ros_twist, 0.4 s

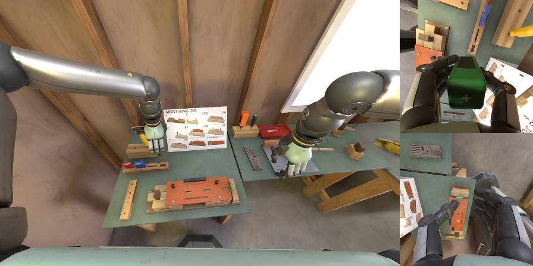R 380 -287 1209, 0 -1 -100, -96 -29 0, 30, tips 0 -25 145, 23 23 146, 0 23 146, -23 23 146. L 526 214 1131, -4 13 -99, 96 29 -1, 36, tips 0 27 145, 23 -23 147, 0 -26 147, -23 -24 147. Base. Camera 135 0 1649, 68 1 -74, 1 -100 0

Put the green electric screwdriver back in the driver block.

right_twist: {linear: {x: 0.001, y: 0.001, z: 0.000}, angular: {x: 0.00, y: 0.00, z: 0.00}}
right_gripper: {position: 0.030}
right_thumb: {thumb_x: 0.000, thumb_y: 0.000, thumb_z: 0.000}
right_index: {index_x: 0.000, index_y: 0.000, index_z: 0.000}
right_middle: {middle_x: 0.000, middle_y: 0.000, middle_z: 0.000}
right_ring: {ring_x: 0.000, ring_y: 0.000, ring_z: 0.000}
left_twist: {linear: {x: 0.119, y: 0.203, z: -0.017}, angular: {x: 0.00, y: -0.02, z: -0.21}}
left_gripper: {position: 0.021}
left_thumb: {thumb_x: 0.000, thumb_y: 0.000, thumb_z: 0.000}
left_index: {index_x: 0.000, index_y: 0.000, index_z: 0.000}
left_middle: {middle_x: 0.000, middle_y: 0.000, middle_z: 0.000}
left_ring: {ring_x: 0.000, ring_y: 0.000, ring_z: 0.000}
cmd_vel: {linear: {x: 0.000, y: 0.000}, angular: {z: 0.000}}
